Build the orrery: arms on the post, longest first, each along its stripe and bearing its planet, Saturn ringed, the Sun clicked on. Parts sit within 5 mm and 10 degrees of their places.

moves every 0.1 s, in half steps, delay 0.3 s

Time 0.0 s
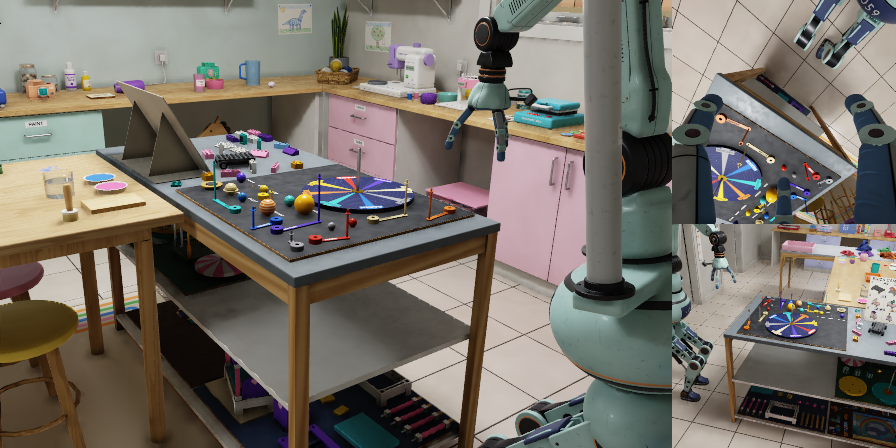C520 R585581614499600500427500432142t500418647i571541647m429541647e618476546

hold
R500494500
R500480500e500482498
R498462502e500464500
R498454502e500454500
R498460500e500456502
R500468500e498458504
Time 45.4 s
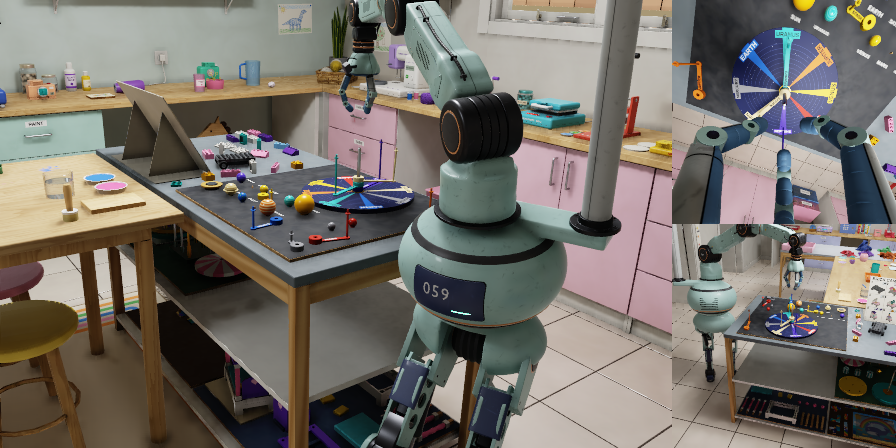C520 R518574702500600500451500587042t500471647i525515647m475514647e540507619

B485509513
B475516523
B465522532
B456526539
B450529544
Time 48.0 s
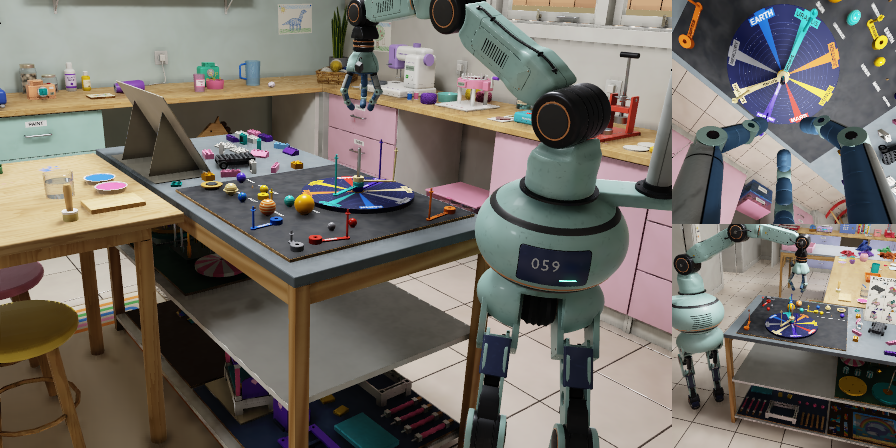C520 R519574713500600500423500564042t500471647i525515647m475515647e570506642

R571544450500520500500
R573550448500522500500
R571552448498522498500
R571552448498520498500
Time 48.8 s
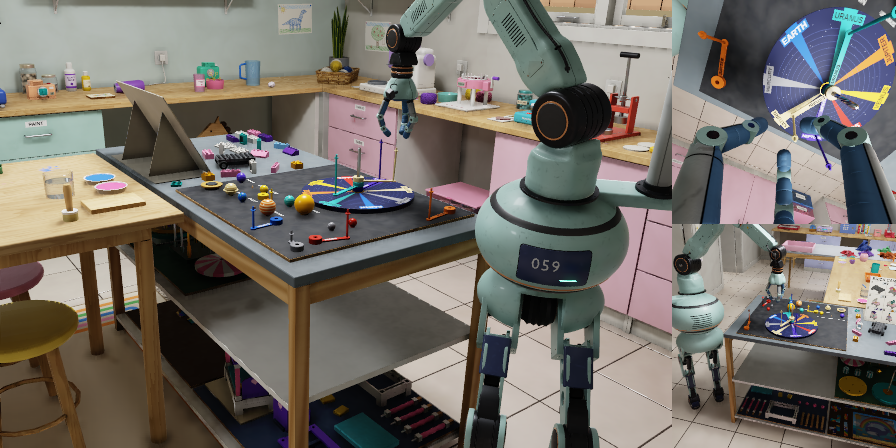C520 R546591694500600500443500582042t500471647i525515647m475515647e582484628

R565560452500520500500
R565562452500520500500
R563564454500518498500
R555562461500516498500
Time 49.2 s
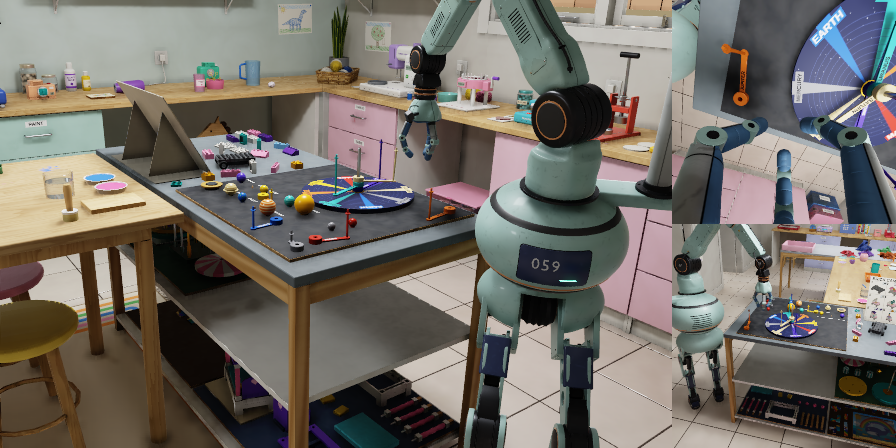C520 R561603683500600500457500590042t500471647i525515647m475515647e587481626

R545558467500514500500
R533552475
R520538484
R510526492
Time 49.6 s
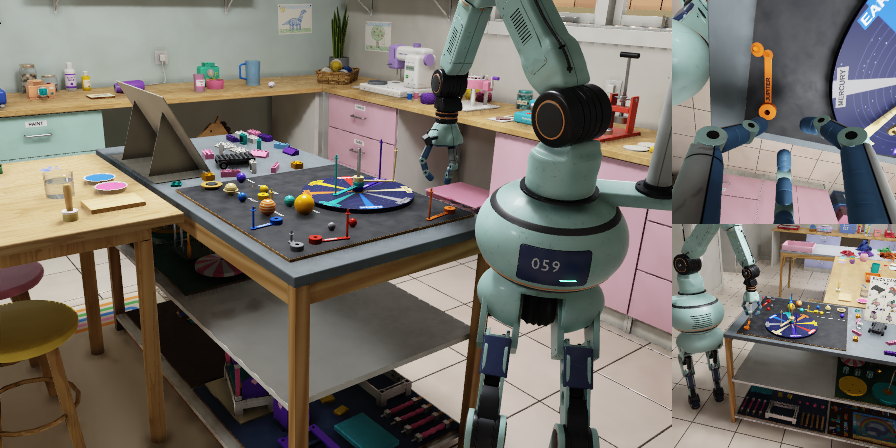C520 R575617674500600500470500595042t500471647i525515647m475515647e589481629

R504514498
R500506500
R500502500
hold
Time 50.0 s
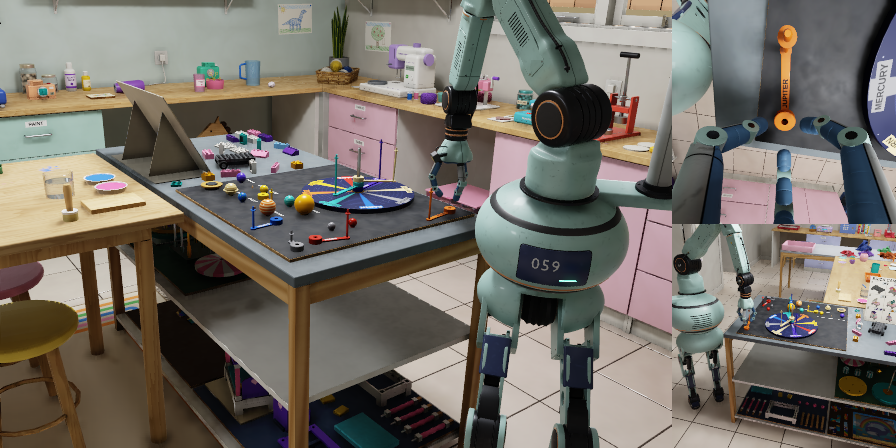C520 R580626670500600500473500596042t500471647i525515647m475515647e589485634

hold
hold
R498510502
R498520502500502500500
R498526502
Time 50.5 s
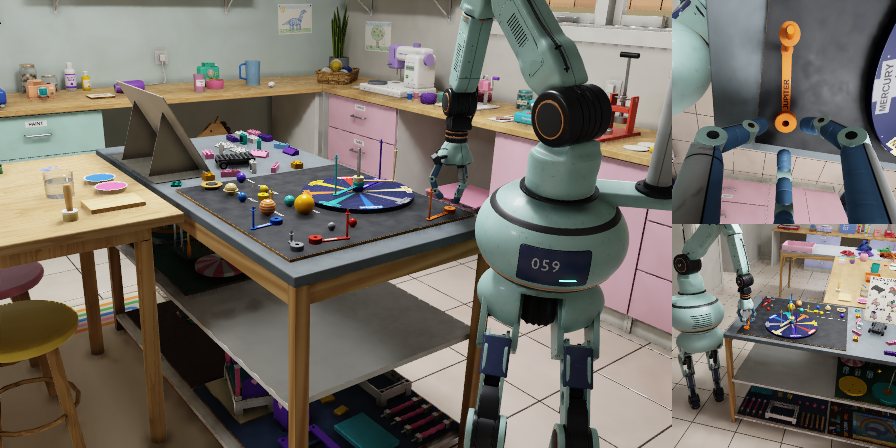C520 R580627670500600500473500596042t500471647i525515647m475515647e588485634

R498528502
R500528500
R500522500
R500514500
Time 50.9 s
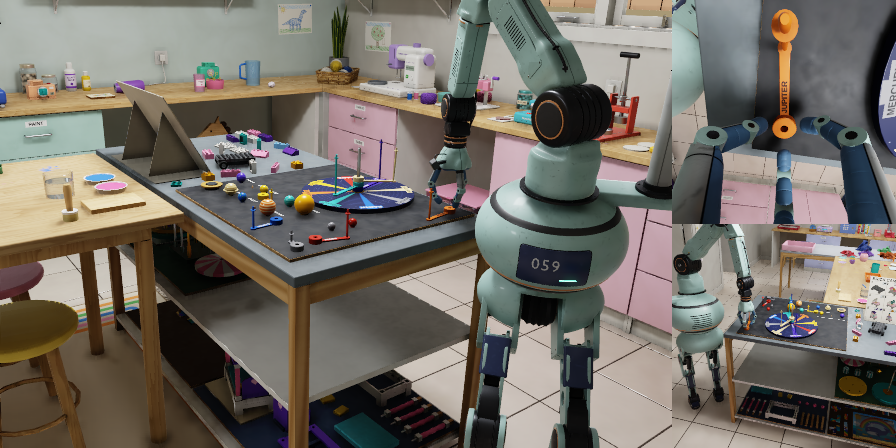C520 R580631670500600500474500596042t500471647i525515647m475515647e587488637

R500508500
R500504500
hold
hold
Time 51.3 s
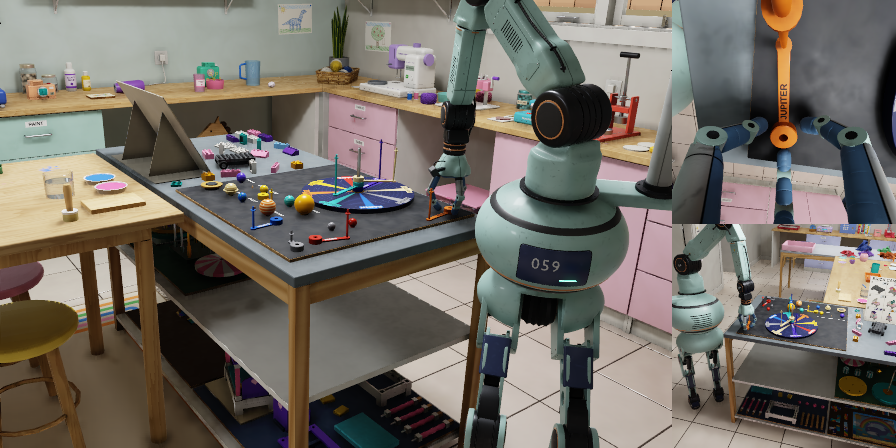C520 R580636670500600500474500596042t500471647i525515647m475515647e585492640

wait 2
Rt500505500i495497500m505497500
R500502498
Rt500505500m505497500
Rt500505500i495497500m505497500
Rt500505500i495497500m505497500
Rt500505500i495497500m505497500
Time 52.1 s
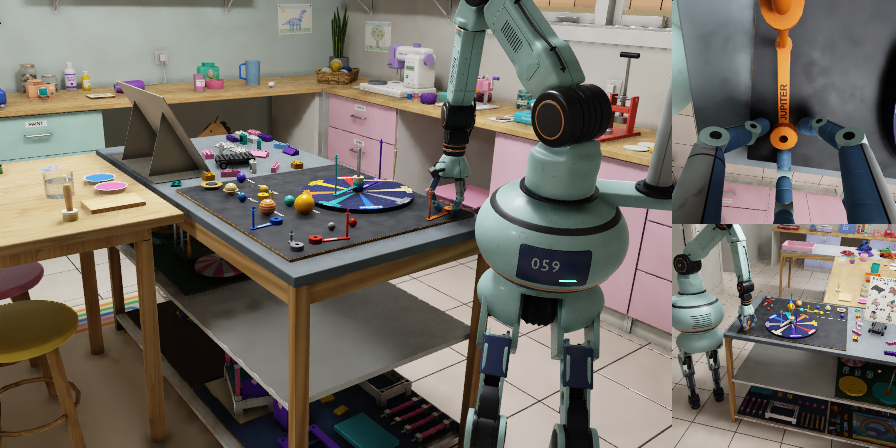C520 R580636670500600500474500596034t500475647i521512647m478512647e585492640

Rt500503499i496498498m505497498
Rt500507497i491495495m511494495
R500502500498500500500t500510495i486492492m516491491
Rt500511495
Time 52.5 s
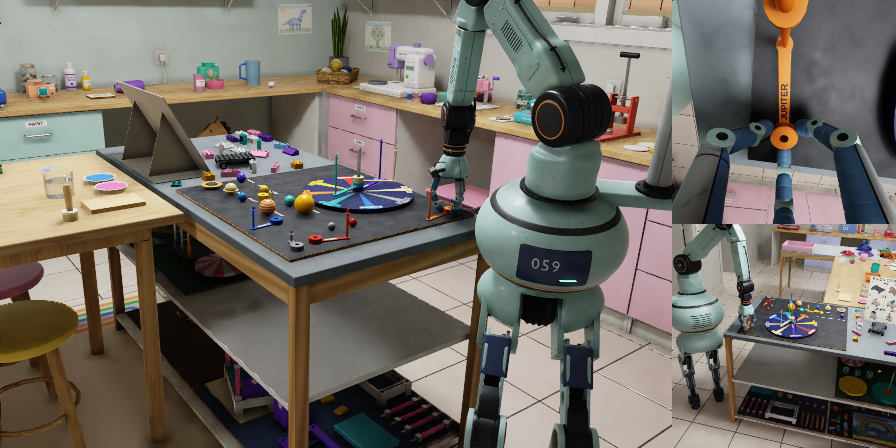C520 R580636670500600500474500596029t500478647i519511648m480512648e585492640

R500494500
R500482500m514492493
R494468504500502500500
R482454510500506500500
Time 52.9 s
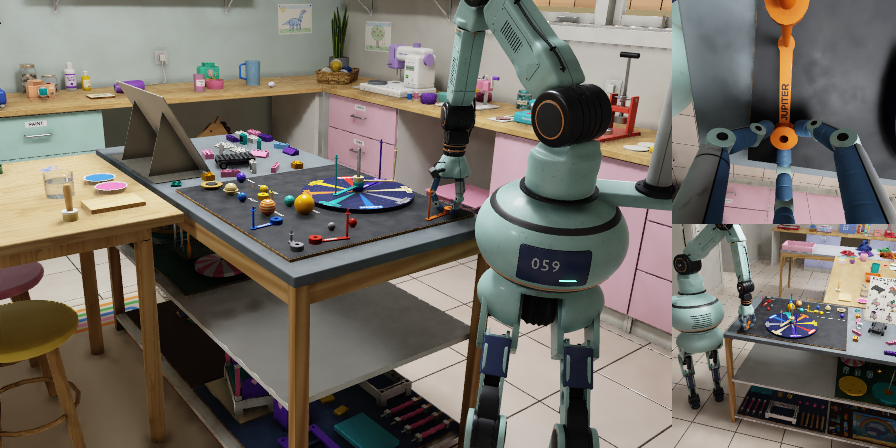C520 R580636670500600500474501596027t500479647i518510646m481511647e585492640

R461442521500512500500
R441436533500516500500
R427436540500520500500
R421442542500522500500
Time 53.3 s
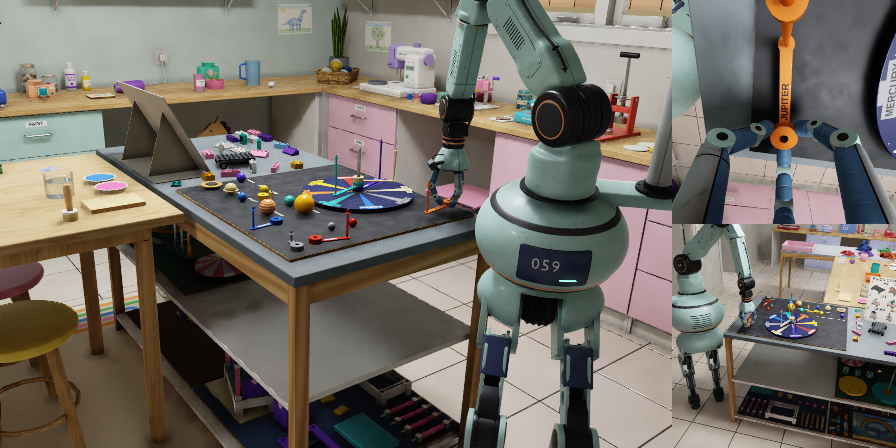C520 R578630671500600500476500597027t500479647i518510646m481511647e586488636

R419446544500522500500
R415446546500524500500
R415450546500524500500
R413454546502524500500
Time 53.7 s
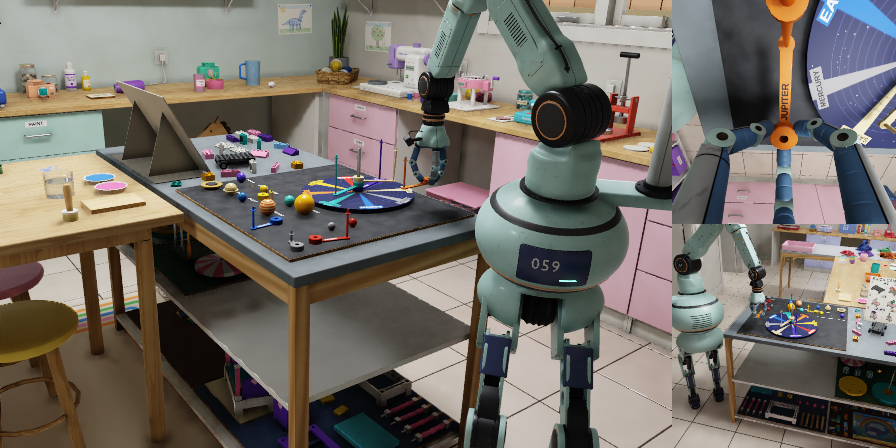C520 R563616678500600500490500599027t500479647i518510646m481511647e584485630

R413456548502526502500
R411458548500526502500
R415464546500524500500
R421470542502522500500
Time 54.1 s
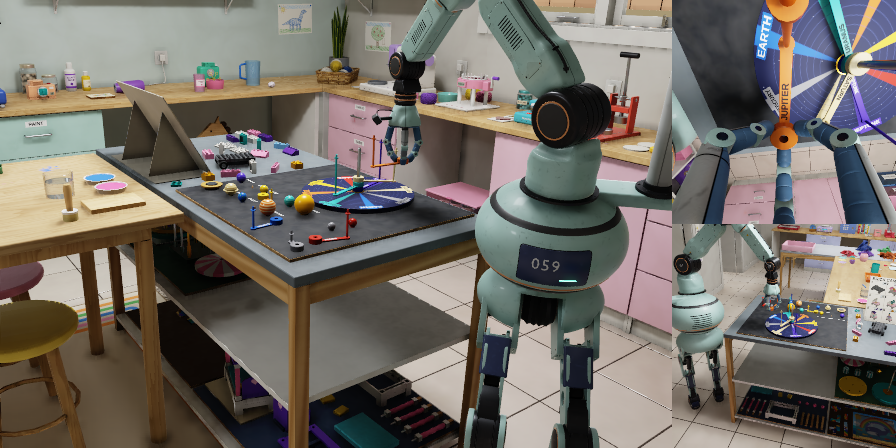C520 R545605688501600500507500600027t500479647i518510646m481511647e578488630

R435478536502516502500
R447486529500512502500
R466496519500508502500
R482504510
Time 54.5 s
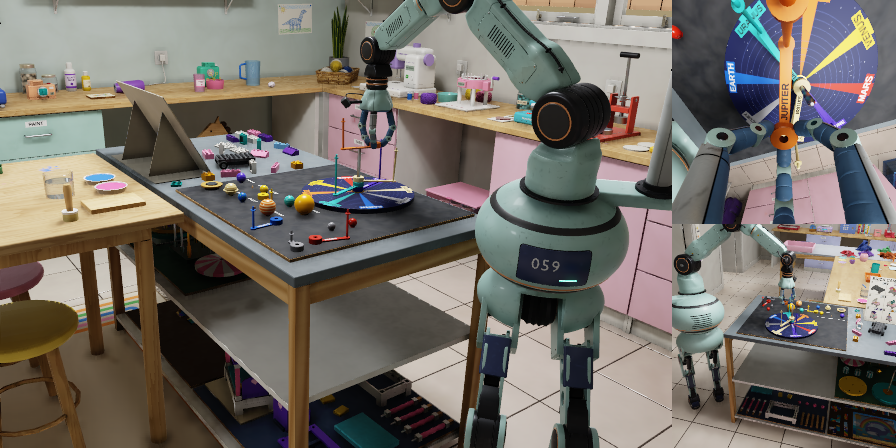C520 R526597698501600499526500597027t500479647i518510646m481511647e571497634

R492504504
hold
hold
hold
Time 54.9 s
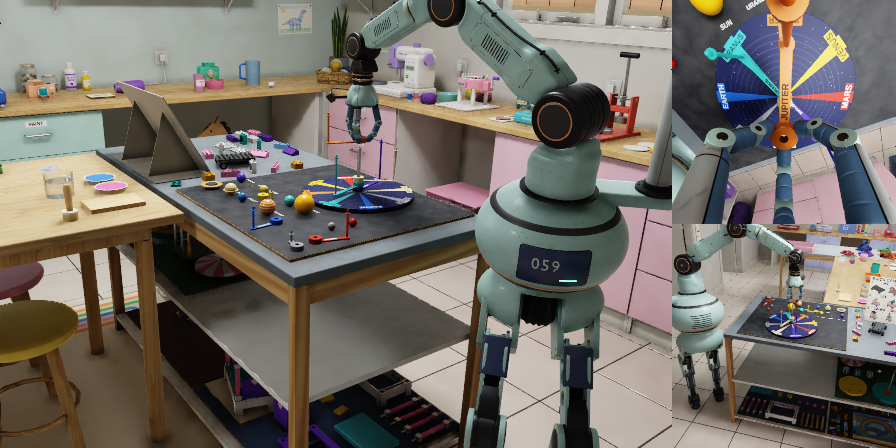C520 R518596703500600499532501595027t500479647i518510646m481511647e567504638

R500500500
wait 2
R500506498500496500500
R498514496500494500500
R498526496
R498534498
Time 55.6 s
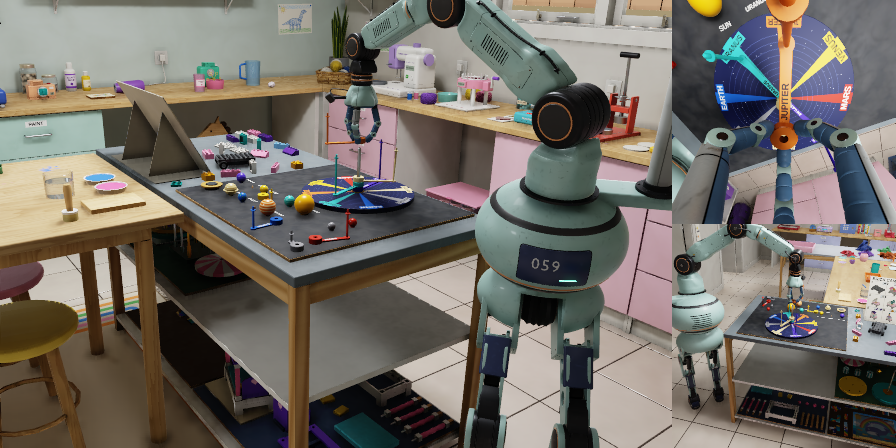C520 R518596703500600500531500595027t500479647i518510646m481511647e567504638

R500540500
R500548498
R500562498
R500570498
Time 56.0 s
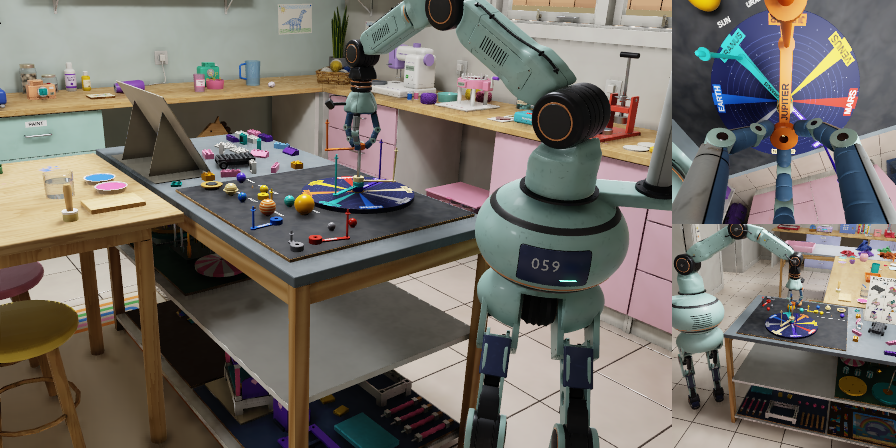C520 R517601702500600500529500596027t500479646i518510646m481511647e566505638

R500564498
R500548498
R500528498i486493493m513491493
R500516500
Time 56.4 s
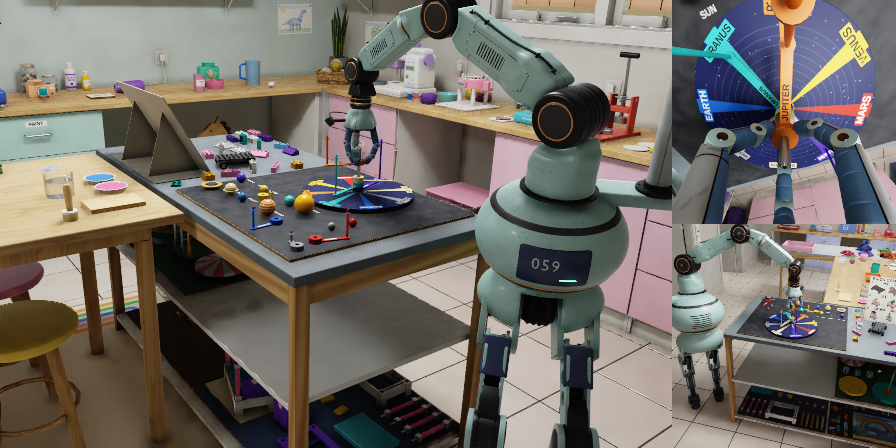C520 R518614702500600500529500596027t500479646i519511646m481511647e564511641

hold
R500502498
hold
hold
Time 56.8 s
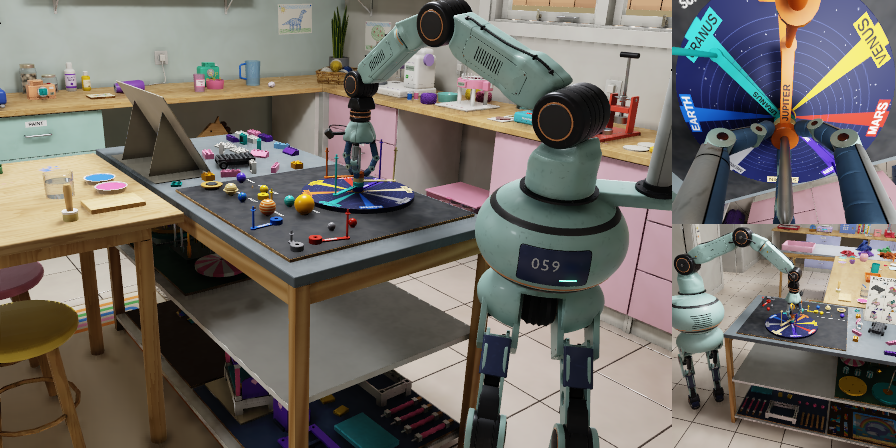C520 R517621702500600500529500596027t500480646i518511646m481511647e562515642

hold
R500502500500496500500
R500502500500492500500
R500502498500494500500m514493494
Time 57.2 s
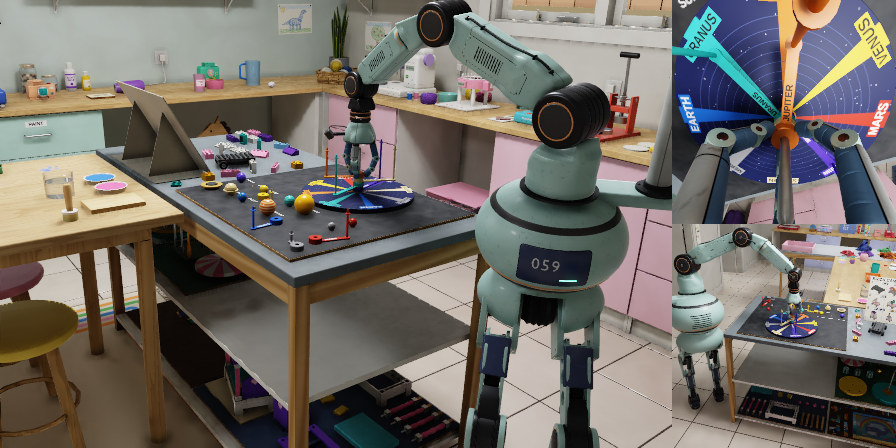C520 R517621702500600500529500596027t500480646i518512646m481511647e562515642

hold
hold
hold
Rt500509496i488491494m515493494
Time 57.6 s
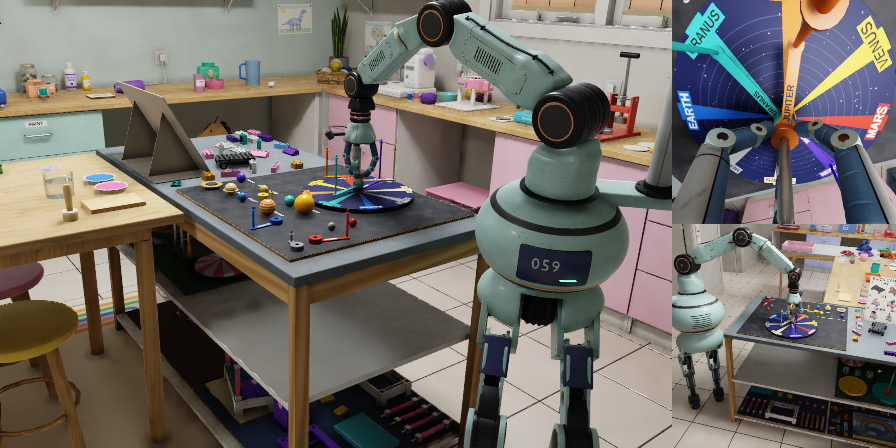C520 R517621702500600500525500597027t500480646i518512646m481511647e562514642

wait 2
Rt500505498i493495497m508496497
Rt500499500i499500500m500499500
R500502500t500498500i501501500m498501500
Rt500496500i503502500m496501500
Rt500493500i505503499m495503499
Ri506502499
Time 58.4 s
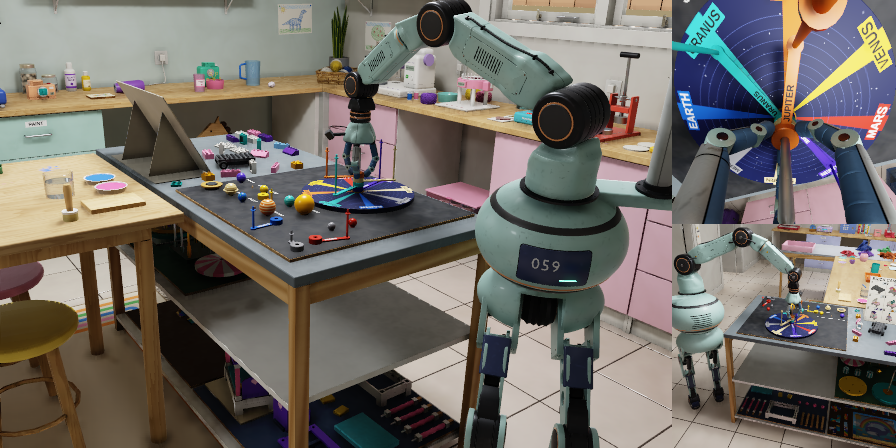C520 R517621702500600500525500597028t500479646i519512647m480512647e562514642

Ri504501500
hold
hold
hold
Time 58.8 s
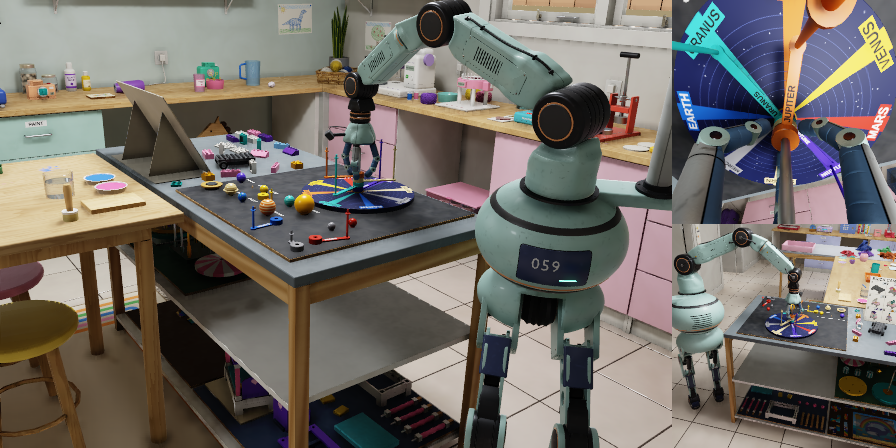C520 R517622702500600500525500597039t500473646i523515646m476514647e562515642

R500482500
R500462500
R500442500
R500428500
R498412500
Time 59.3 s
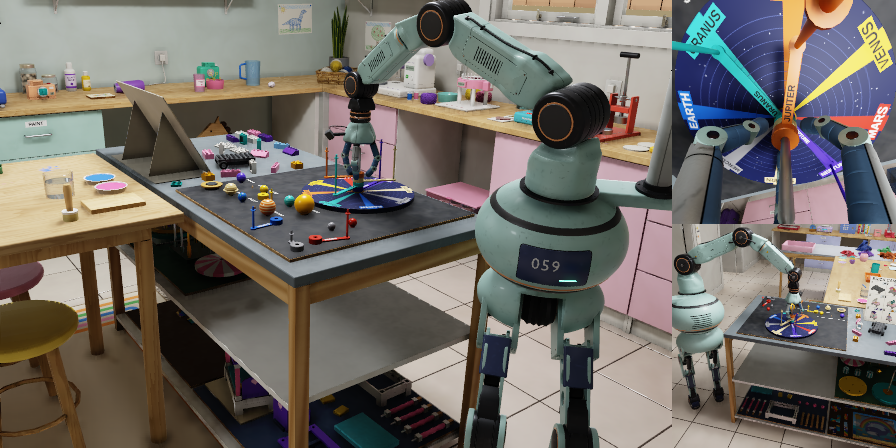C520 R517620702500600500525500597042t500472646i525515646m474515646e562514642

R490408498
R458428491
R426462484
R416500484500500498500
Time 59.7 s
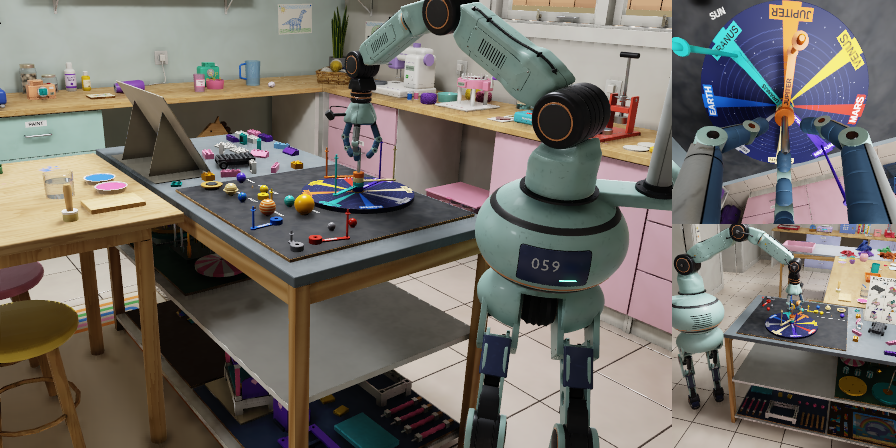C520 R517605702499600500525500597042t500472646i525515646m474515646e565507639

R428530486
R454542491
R476540493
R492528498
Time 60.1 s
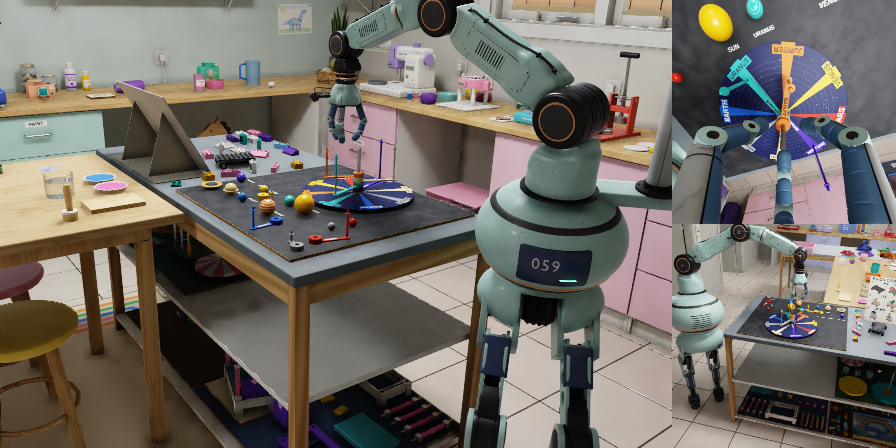C520 R504595699500600500525500597042t500472646i525515646m474515646e560510637

R498516500
R502508494
R502502490
R502500490
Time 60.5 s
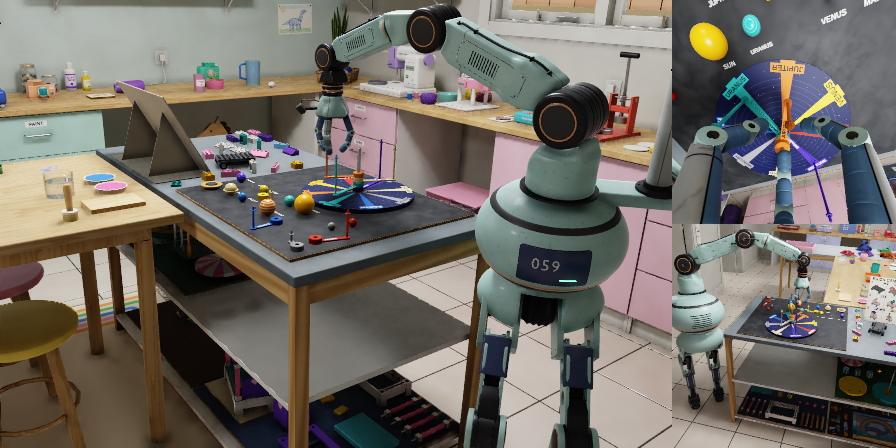C520 R498603698501600500525500597042t500472646i525515646m474515646e556518638

R502500492
R500500494
hold
hold
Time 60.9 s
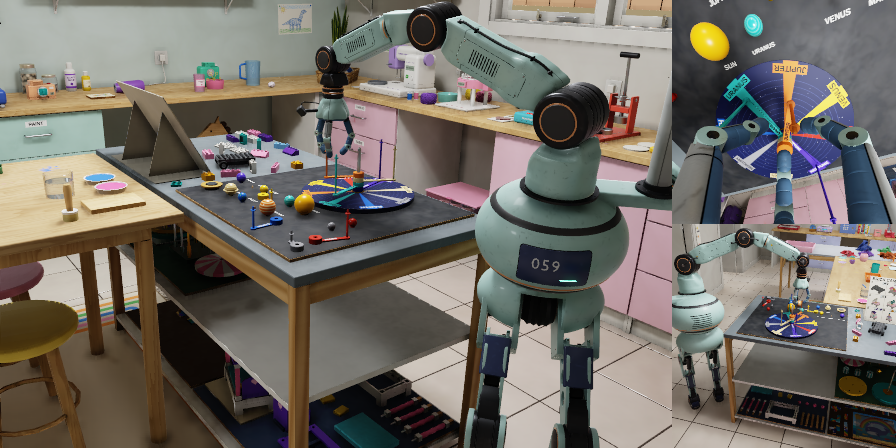C520 R498604696500600500525500597042t500472646i525515646m474515646e556516636

R502500500
hold
hold
hold
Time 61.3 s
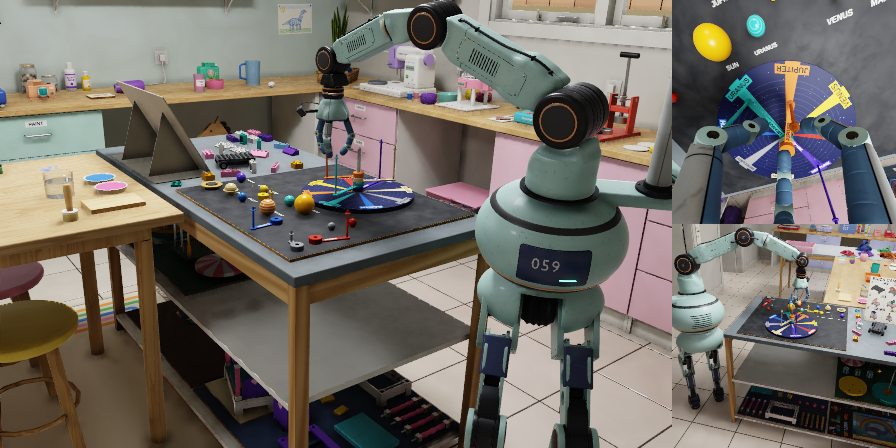C520 R498604695500600500525500597042t500472646i525515646m474515646e556516636

R498484504
R496466504500502500500
R494458482500510500500
R491460452500520500500
R488470424500526500500
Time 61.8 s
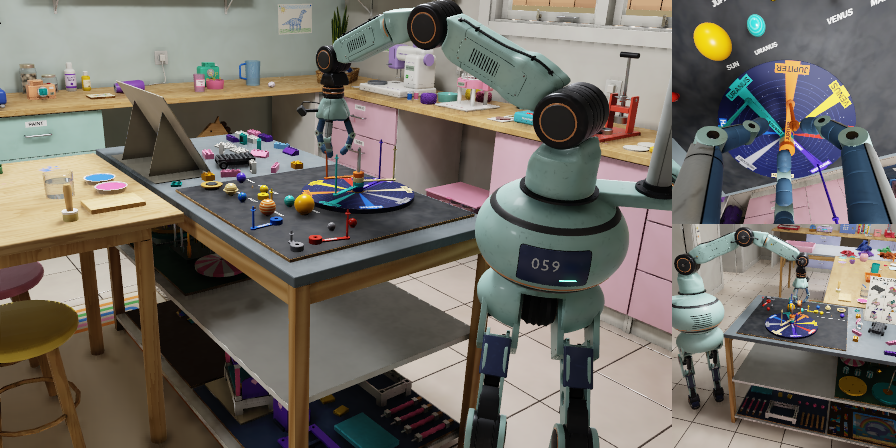C520 R498603696500600500525500597042t500472646i525515646m474515646e556515636

R488486404500530500500
R490500398500532500500
R490508400500532500500
R490514400500532500500
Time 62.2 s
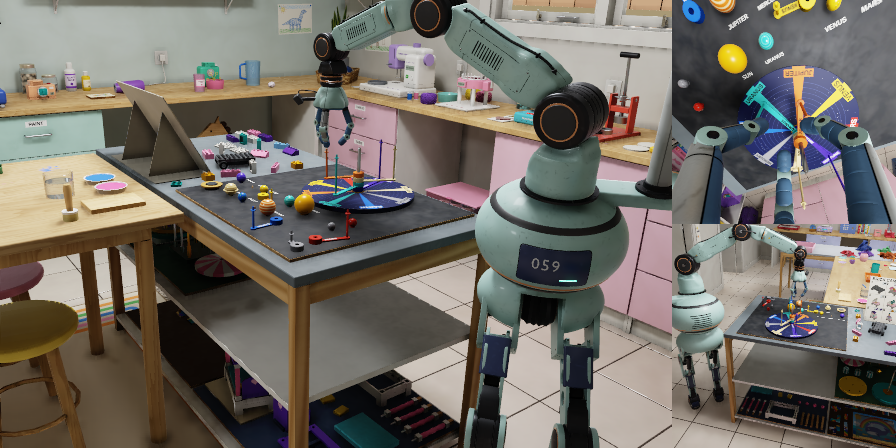C520 R496595684500600500540500592042t500472646i525515646m474515646e557504626

R490518398500532500500
R490522400498530500500
R492526402498530500500
R492530402500530500500
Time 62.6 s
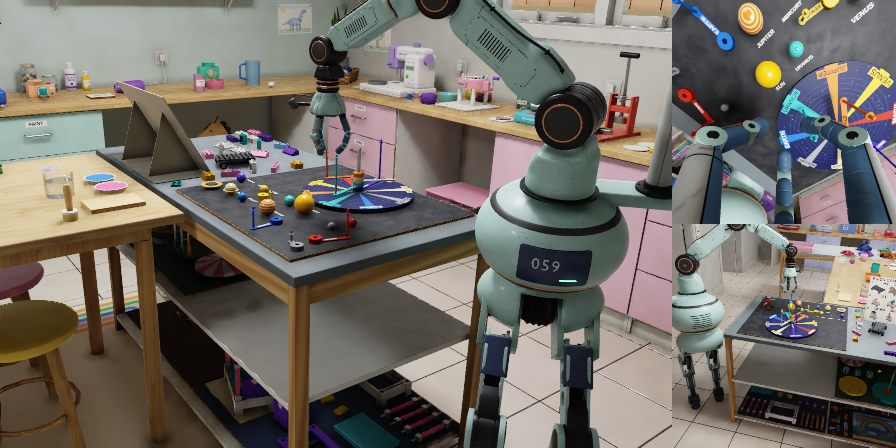C520 R494596664500600501559500581042t500472646i525515646m474515646e556497615

R492532402500528500500
R490536404498528500500
R492540406498528500500
R492546410500526500500
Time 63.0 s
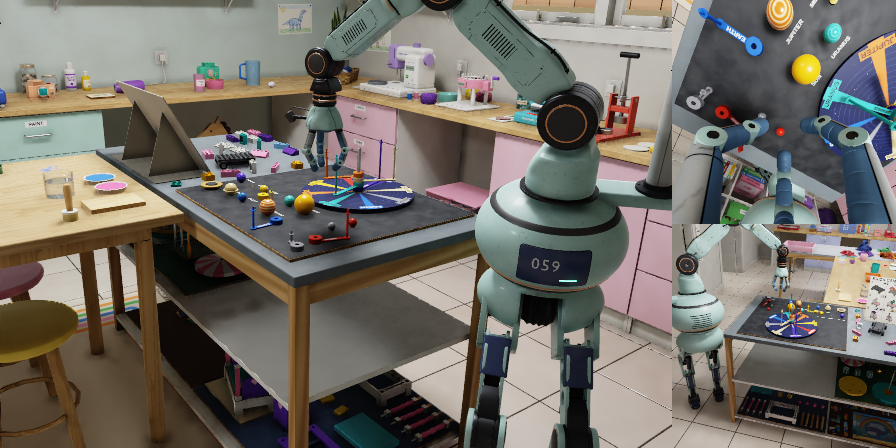C520 R492603640500600500578500563042t500472646i525515646m474515646e554493601

R492552412500526500500
R494556424500522500500
R495556440500516500500
R497550460
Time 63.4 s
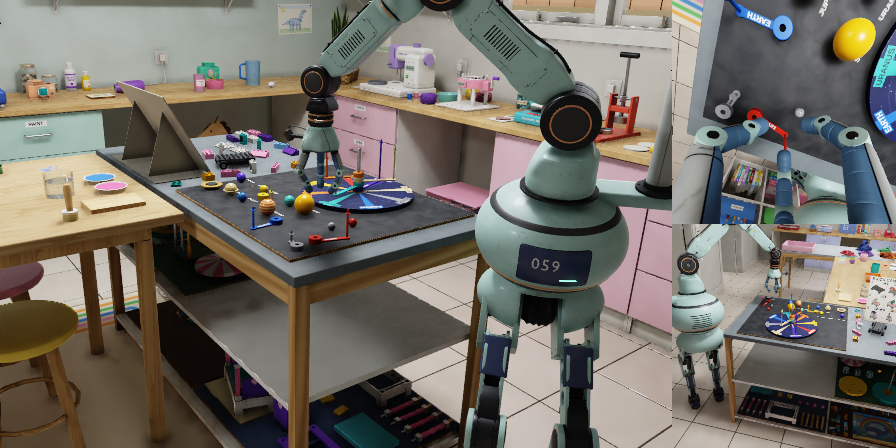C520 R490612619500600500589500546042t500472646i525515646m474515646e551495591

R499542478498502502500
R498526490
R500516496
R500506500500500500500
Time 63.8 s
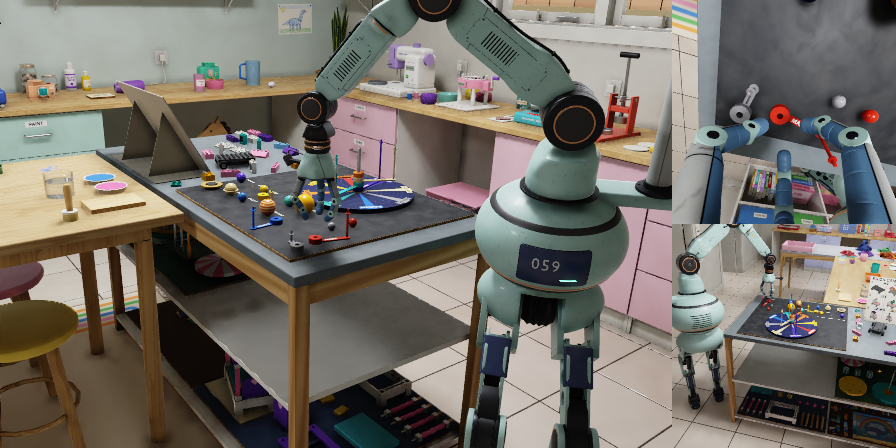C520 R490623608501600501593499537042t500472646i525515646m474515646e547499587

hold
R500500500
hold
hold
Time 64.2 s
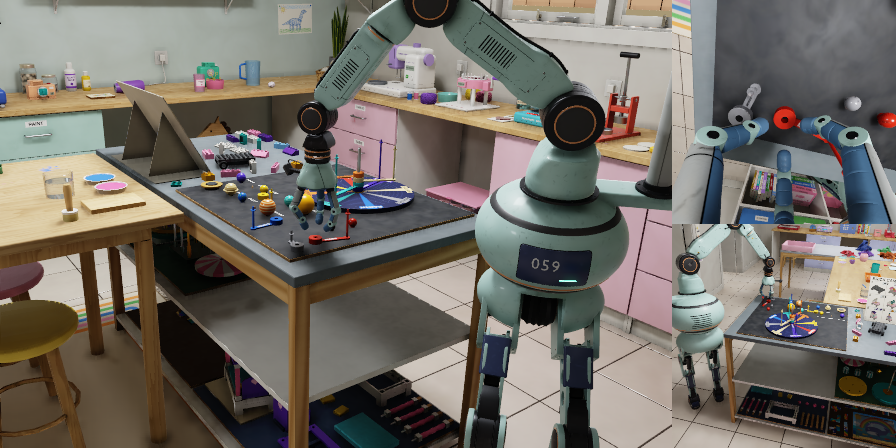C520 R489627607500600500593500537042t500472646i525515646m474515646e545501587

hold
R498508502
R496518504
R494528504500498500500
R494530502
R498528500
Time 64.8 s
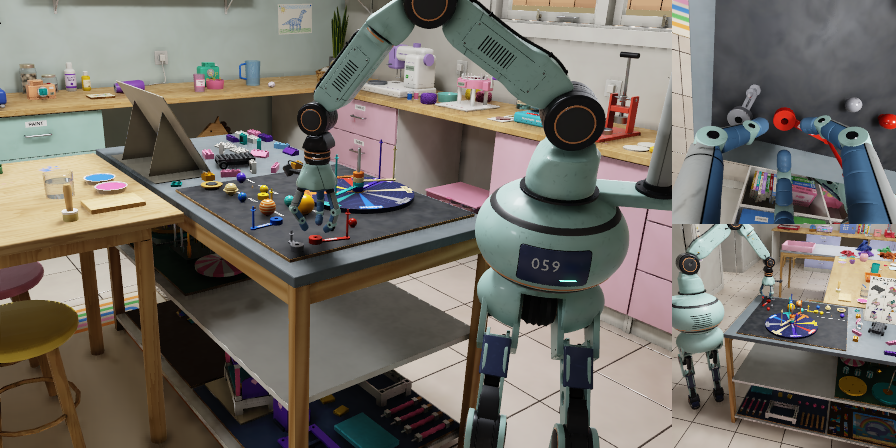C520 R489628607500600500593500537042t500472646i525515646m474515646e545501587

R500522500
R500514500
R500508500
R500506500
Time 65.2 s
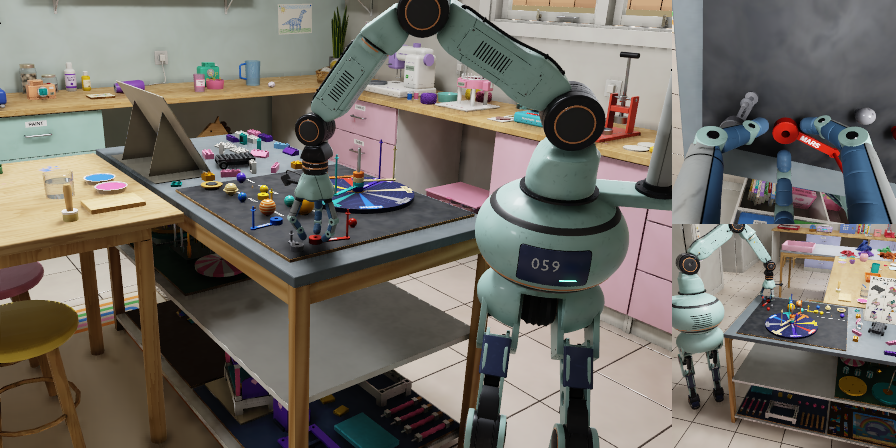C520 R488634607500600500593500537042t500472646i525515646m474515646e542506588

hold
hold
hold
hold
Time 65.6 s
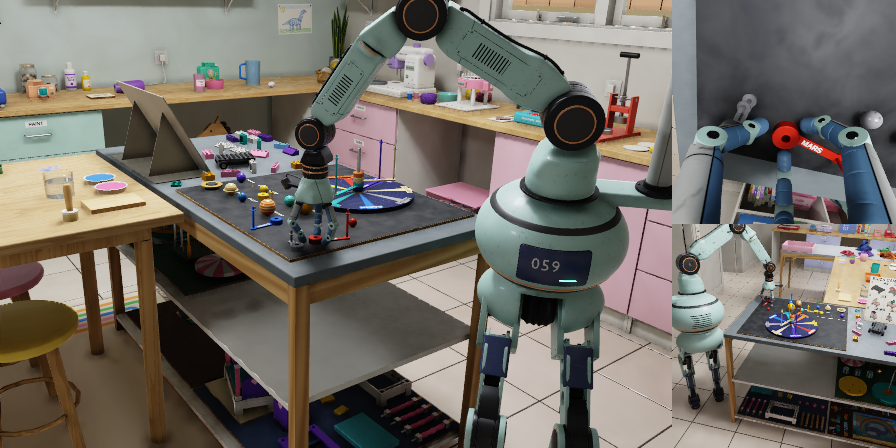C520 R488636607500600500593500537042t500472646i525515646m474515646e541507588

Rt500504500i496497500m504498500
R502500502
Rm504498500
Rt500504500i496498500m504498500
Ri496498500m504498500
Rt500504500i496498500m504498500
Rt500501500i501500500m499500500
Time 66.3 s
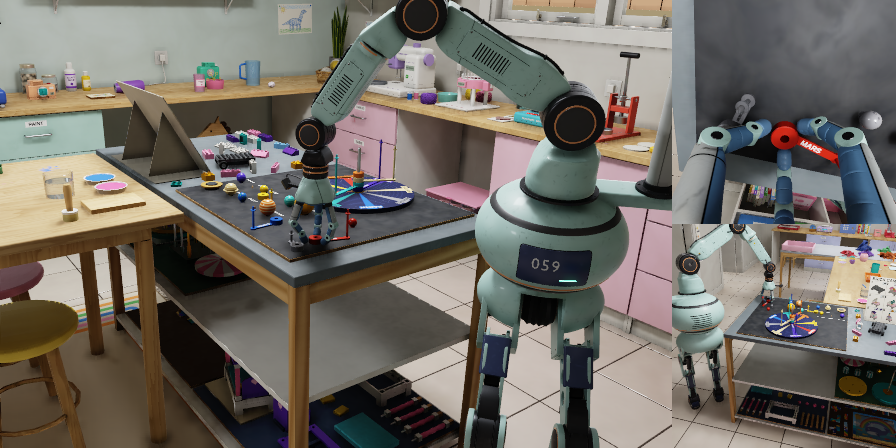C520 R489636608500600500593500537034t500475646i522513646m478513646e541507588

Rt500503499i495497498m505497498
Rt500507497i490494495m510494495
Rt500510496i485492493m514491493
R500494500
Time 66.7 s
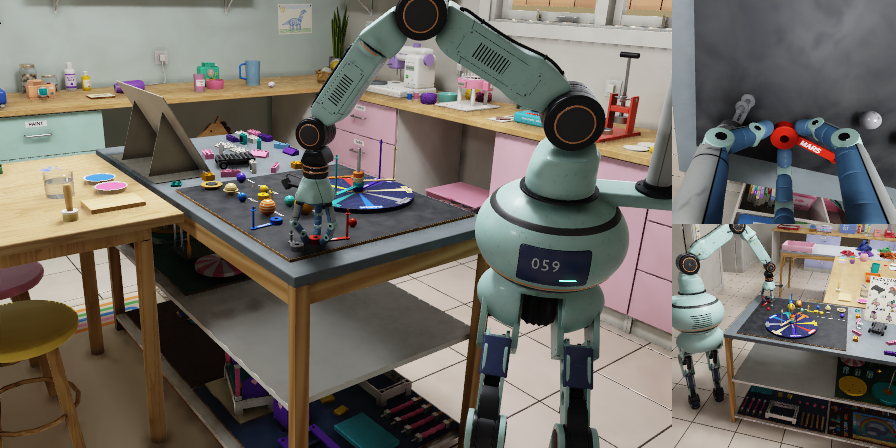C520 R489636608500600500593500537030t500478646i520512647m479512647e541507588

R500482500i487493494m513493494
R502468506500498500500
R504454514500494500500
R509440532500486500500
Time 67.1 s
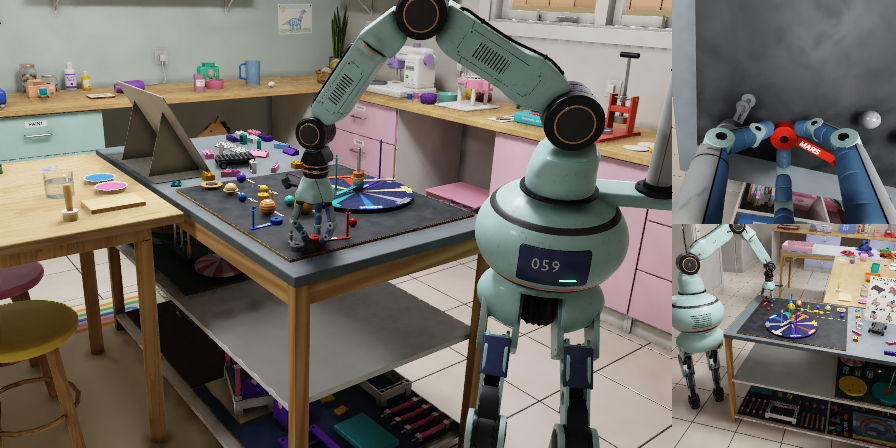C520 R489635608500600500593500537027t500479646i518510646m480510646e541507588

R517432554500476500500
R522434571500470498500
R524440581500466498500
R524448585500464500500
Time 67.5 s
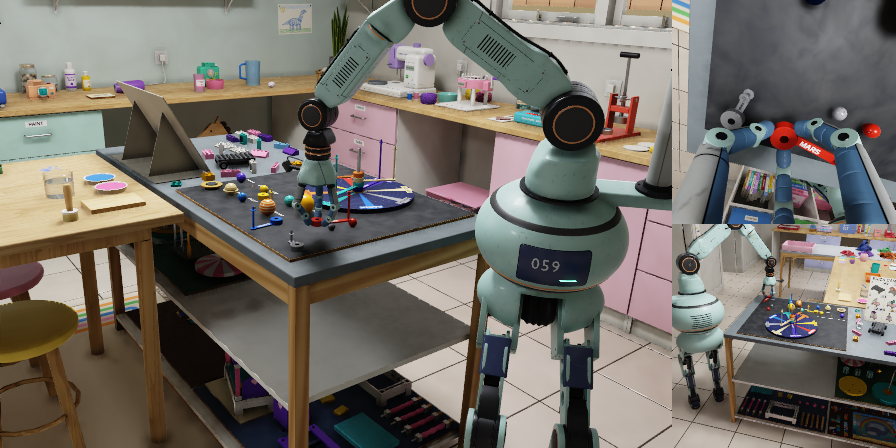C520 R491622615499600500588501547027t500479646i518510646m481511646e548498591

R524454583500464500500
R526458583500464498500
R526462585500462498500
R526466583502464500500
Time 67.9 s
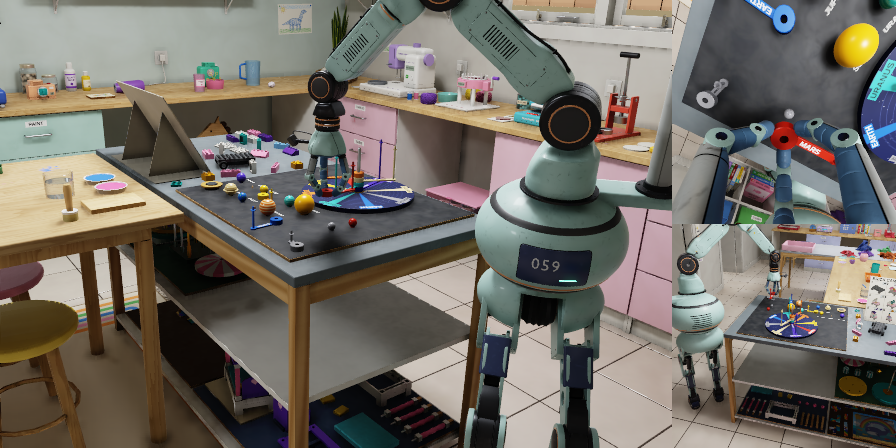C520 R495612630499600500575501566027t500479646i518510646m481511646e553493597

R526466585502464500500
R526468583500464500500
R524472583500464500500
R524474583500464500500
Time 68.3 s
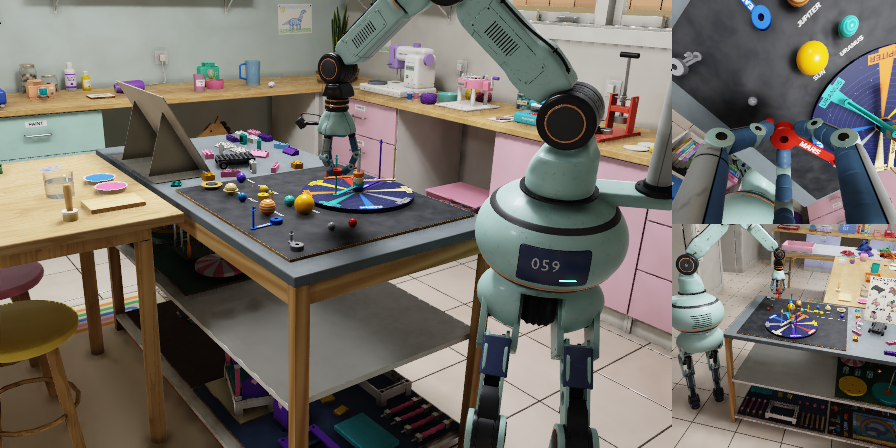C520 R501603649500600500554500584027t500479646i518510646m481511646e558491606

R526476583500464498500
R526478583500464498500
R526480585500464500500
R524484583500464500500
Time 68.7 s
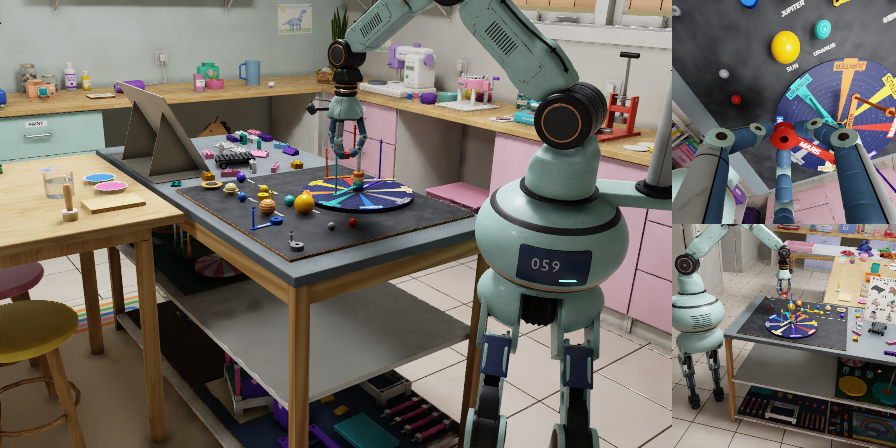C520 R507597667499600500529501596027t500479646i518510646m481511646e562491615

R524486583502464500500t500509496m514494494
R524492581502466500500
R522498573500468500500
R519504558500476500500
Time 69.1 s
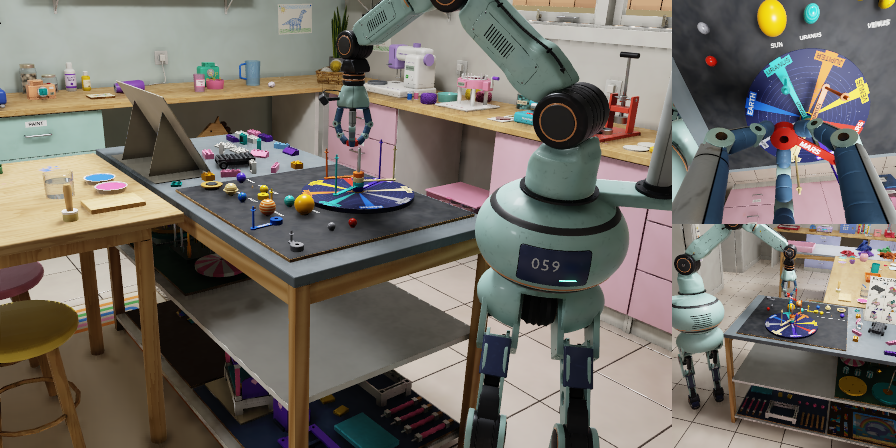C520 R513593687500600500499500600027t500479646i518510646m481511646e565496627

R515512546502486500500
R509516530
R504514514
R500508502500500500500
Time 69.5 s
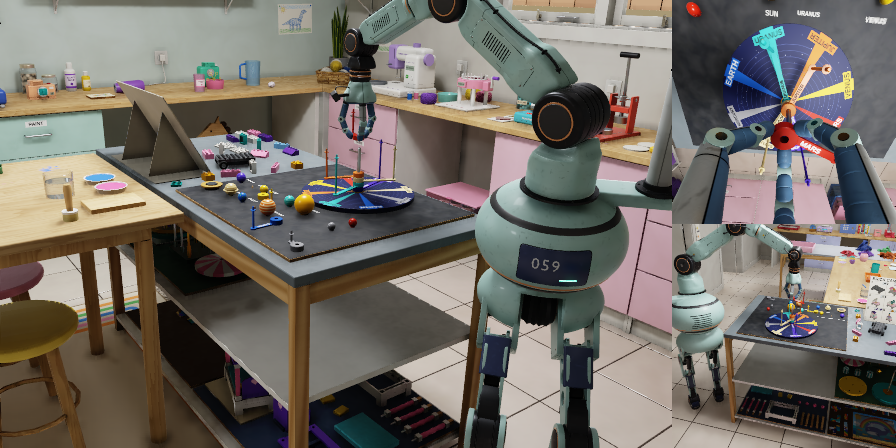C520 R517593700500600500481500598027t500479646i519510646m481511646e567501635

hold
hold
hold
hold
